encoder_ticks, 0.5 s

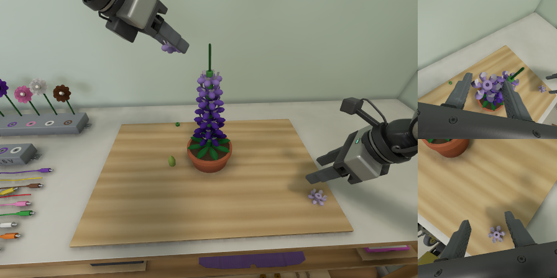R joints 94 98 -104 132 -95 53 -4, 358 -311 111, 39 30 -87, 61 -79 0, 57. L joints 138 16 -133 86 -22 29 -25, 548 -27 338, 41 -62 -67, -84 -55 0, 49. Torso joints 341. Base. Head -11 42. Camera 122 -16 461, 73 -14 -67, -19 -98 0
3117,3160,868,3545,969,2654,1998,57,3614,2232,532,3031,1794,2373,1768,49,341,0,0,2048,1921,2526

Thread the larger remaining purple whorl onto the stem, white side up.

3112,3196,780,3525,930,2604,1954,57,3648,2188,555,3014,1807,2395,1809,48,340,0,0,2048,1922,2526
